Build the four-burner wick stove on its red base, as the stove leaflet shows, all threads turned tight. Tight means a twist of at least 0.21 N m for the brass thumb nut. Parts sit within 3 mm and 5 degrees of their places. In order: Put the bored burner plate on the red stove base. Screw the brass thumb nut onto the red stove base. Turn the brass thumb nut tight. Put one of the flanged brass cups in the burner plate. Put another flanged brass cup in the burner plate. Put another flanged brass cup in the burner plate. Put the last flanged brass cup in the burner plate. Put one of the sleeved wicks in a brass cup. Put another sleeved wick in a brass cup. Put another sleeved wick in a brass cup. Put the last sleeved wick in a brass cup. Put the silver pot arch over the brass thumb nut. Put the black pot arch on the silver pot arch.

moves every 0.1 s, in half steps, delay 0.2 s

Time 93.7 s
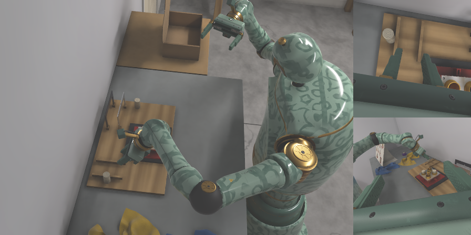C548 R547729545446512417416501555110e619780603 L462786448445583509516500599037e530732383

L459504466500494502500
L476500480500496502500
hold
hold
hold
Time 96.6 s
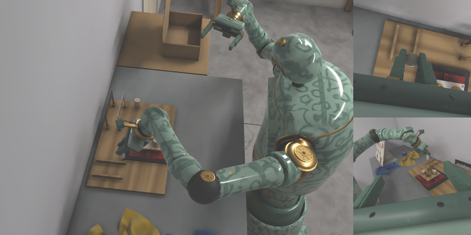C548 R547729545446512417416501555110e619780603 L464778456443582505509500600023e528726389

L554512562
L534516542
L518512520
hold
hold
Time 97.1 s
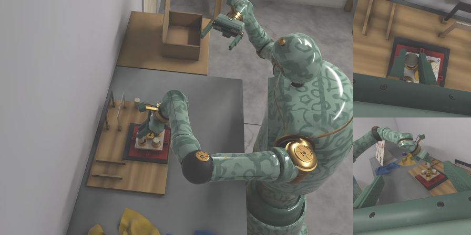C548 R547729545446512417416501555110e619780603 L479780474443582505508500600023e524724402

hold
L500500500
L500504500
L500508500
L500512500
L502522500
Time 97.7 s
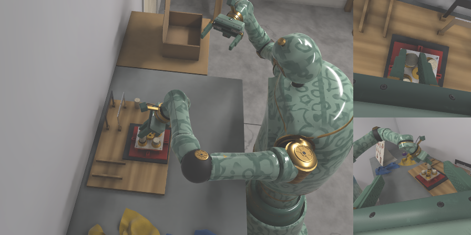C548 R547729545446512417416501555110e619780603 L480781475444582505509500600023e524724403

L502532500
L502536498
L502532498
L502520500
hold
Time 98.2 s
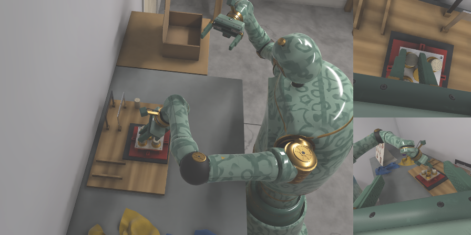C548 R547729545446512417416501555110e619780603 L480788475444582505509500600023e523728403

hold
hold
hold
R488508497500504498497 L500500500500500500511
R475518493503508494489 L500496498
R451534489509514487500 L500482498500502500500
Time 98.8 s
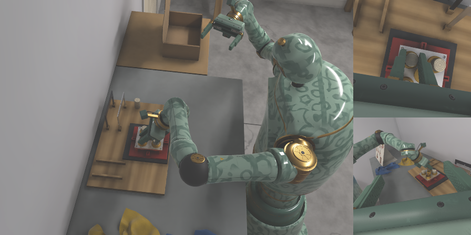C548 R547729545446512417416501555110e619780603 L480791475443582505509500600023e523730403

R431550487512520481492 L499466494500504500516
R419560486514524479500 L490468475500510500500
R417562486514526477492e466444523 L480478454500518500525
R413562483514526477500e442458512 L470484435500526500500
R413562483514526477491e424478498 L467486424500532500525
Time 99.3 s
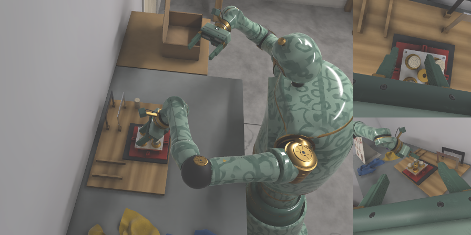C548 R530741541436528428427507568083e617771608 L478785472444582508514501599064e524727400

R415564485516526478500e411496483 L466488420502532500500
R415564486516526478492 L468488422502530500510
R415562486514528477500 L474490437500524500500
R415562486514528477491 L482492458500516500500
R415564486516526477500 L492494479
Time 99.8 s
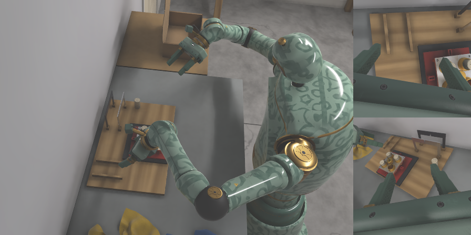C548 R507759536431551449446510583066e596766605 L470782451448582523541500591110e533729378

R417562484516526478492 L499498494
R419562484514526477500 L500500500500500500500
R419562484514526477493e419480442
R425558483514524477500e425460446
R433550485514522481500e435448451 L502498500
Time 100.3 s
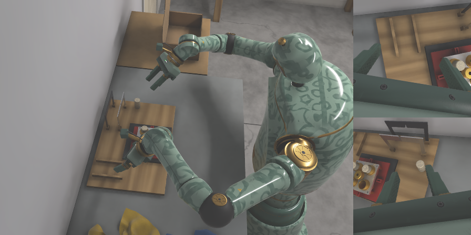C548 R485777532435571473468506595042e573766592 L468781447449582526546500589110e536730373

R455532491511516487500e455460463
R478516496507510493500e476478478
R492506499e491490491
R498500500500502500497
R500498500500500500497
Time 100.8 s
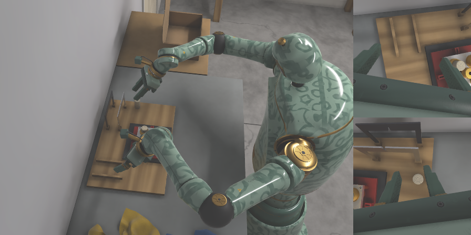C548 R472787529443581490483500598042e558756581 L468781447449582526546500589110e536730373

hold
hold
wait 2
R506522505502500500500e505502507
R509544509504500498500e509504511
R505548507e507510507
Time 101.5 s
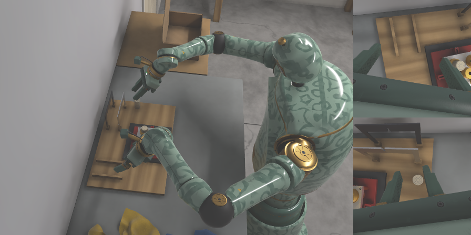C548 R472787529443581490483500599039e558756580 L468781447449582526546500589110e536730373

R502538502500500500495
R502524500
R502510500
hold
hold
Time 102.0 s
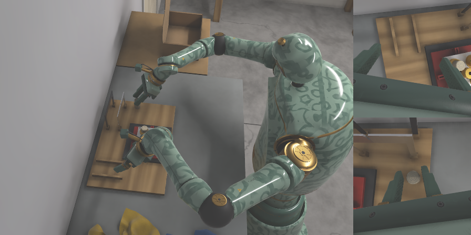C548 R473798530443582492483498598034e559758581 L468781447449582526546500589110e536730373

R502498500500500500466
hold
hold
hold
hold
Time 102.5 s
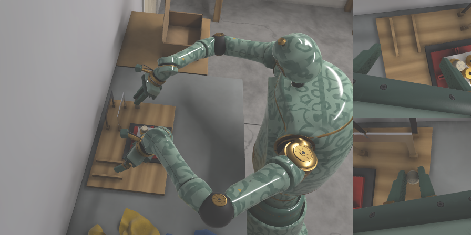C548 R473798531443582492483498598022e560759582 L468781447449582526546500589110e536730373

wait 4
R502498498
hold
hold
R500498500
R500492500
R502464500500498500500
R504436496500496500500
R514422477500494500500
R525422452500494498500
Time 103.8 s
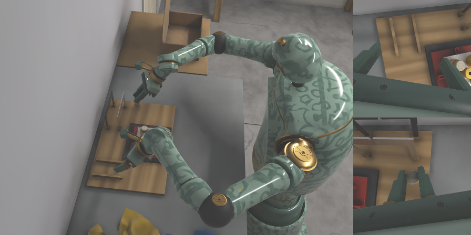C548 R473793530443582491482498598022e559757582 L468781447449582526546500589110e536730373

R537450427500494498500
R547480408500492500500
R550498400500492500500e477482468
R550500398500492500500e472474459
R552500399500492498500e472468457
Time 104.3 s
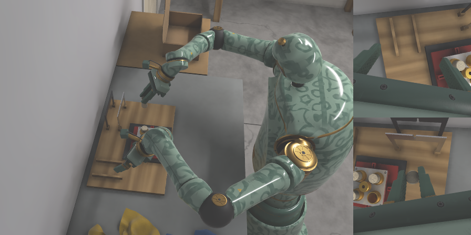C548 R482780513444582487476498597023e555748578 L468781447449582526546500589110e536730373

R550504406500492498500e473476453
R537510427e480484460
R525518450498496500500e487488473
R513512475
hold
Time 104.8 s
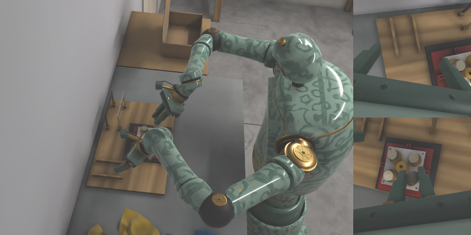C548 R494781489445582485470498596022e548742567 L468781447449582526546500589110e536730373

R502498500500500500500
hold
hold
R498500500
R496502500500500502500
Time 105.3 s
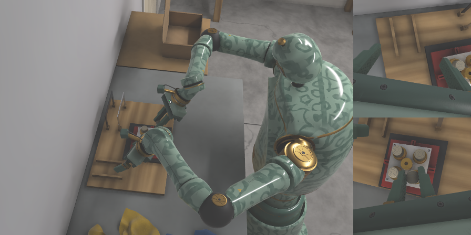C548 R495782487445582484470499595023e547741565 L468781447449582526546500589110e536730373

R498506500
R500510500
R500522500
R500532500e502510502
R502534500e502502502
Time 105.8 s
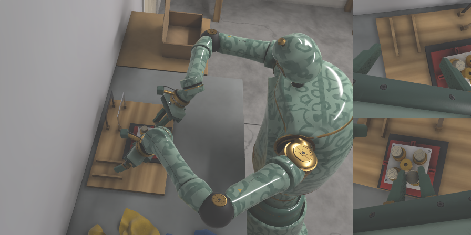C548 R494784487444581484470498595023e547742565 L468781447449582526546500589110e536730373

R502532500e502504502
R502520500
hold
hold
hold
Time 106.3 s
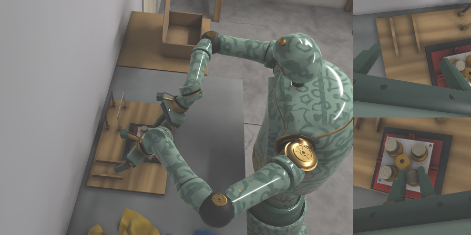C548 R494792487444581484470498595023e548744565 L468781447449582526546500589110e536730373

R502498500500500500510
hold
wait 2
R500488500
R500466500500502502500
R490460517500508504500
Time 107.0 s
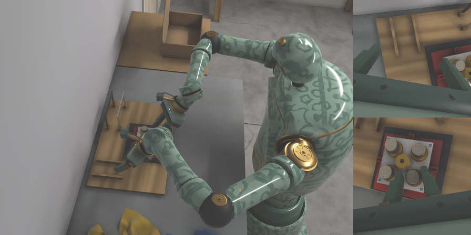C548 R494792487444582484470498595033e548744565 L468781447449582526546500589110e536730373

R473474550499516508500
R456490576499522510500
R449504587499522512500e518496538
R447510591499524512500e520492538
R447510593499524512500e519502534
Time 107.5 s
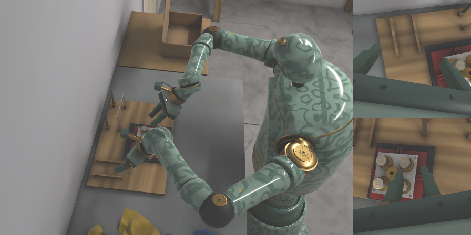C548 R488786497439578489480498598033e549741570 L468781447449582526546500589110e536730373

R449510591499524512497
R447512593501524512500
R456508578501520510500
R470506555499514508500e507494511
R483502530499508506500e504484504
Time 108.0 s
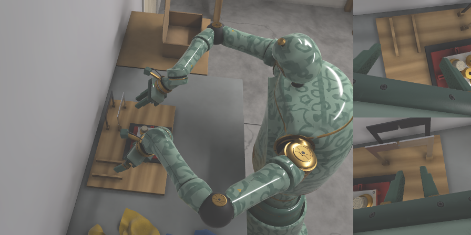C548 R473789522430571503502498600030e554742578 L468781447449582526546500589110e536730373

R493498511
hold
hold
hold
R488506501499500494500
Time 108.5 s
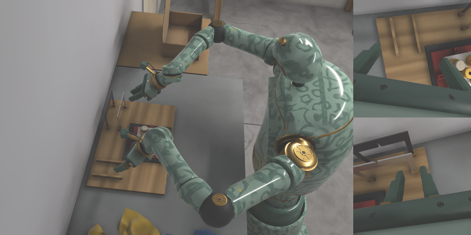C548 R468790530428568508509498600030e555741580 L468781447449582526546500589110e536730373

R474516503499500490500
R467524505
R470528503500500498500
R478524502
R484516502500500500492
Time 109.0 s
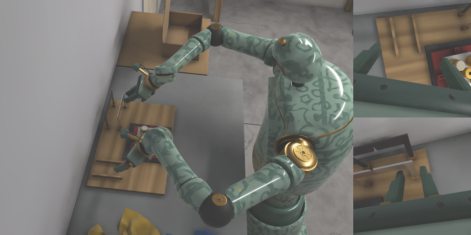C548 R463794531431572508509498600030e553743576 L468781447449582526546500589110e536730373

R492508501
R498504500
hold
hold
R502498500500500500478
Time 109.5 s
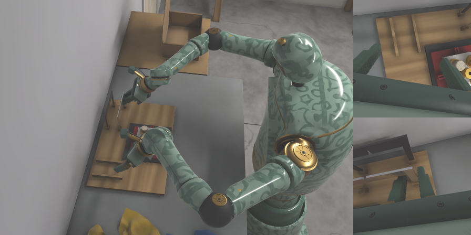C548 R460798531431572508509498600022e552746573 L468781447449582526546500589110e536730373

hold
hold
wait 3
R500484500
R502466498
R502444498
